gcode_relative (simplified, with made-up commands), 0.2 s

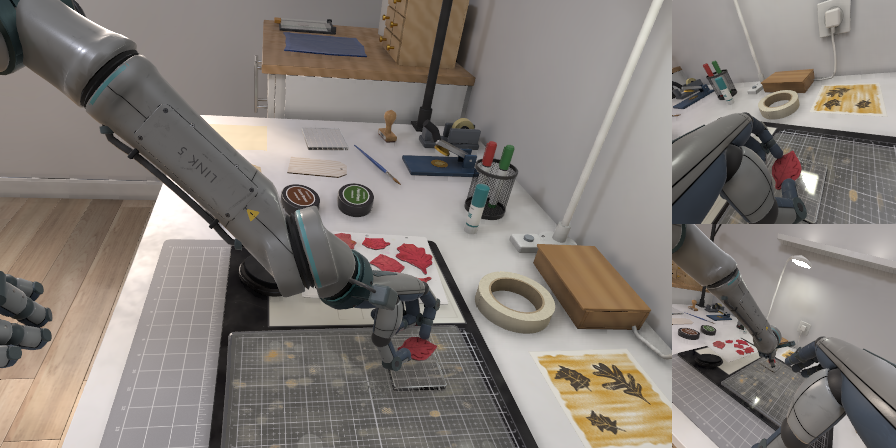R 473 -60 242, 5 49 -87, 77 54 34, 93, tips 15 -10 122, 21 103 119, 4 105 123, -13 105 119, -28 101 98. L 767 235 40, 41 -10 -90, -42 -90 -9, 11, tips 17 -24 105, 17 -68 106, 7 -31 74, -8 -28 67, -17 -30 58. Camera 745 -202 478, -18 82 -54, 96 27 9

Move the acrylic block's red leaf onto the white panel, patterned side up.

T2 G91 G1 X-0.6 Y-0.3 Z5.4 A-1.1 B0.7 C-0.1 S0.0
T2 M100 (index) 0.0 1.1 -1.0
T2 M100 (middle) 0.0 -1.3 1.5
T2 M100 (ring) 0.1 -1.4 -0.1
T2 M100 (little) -0.1 0.0 2.4
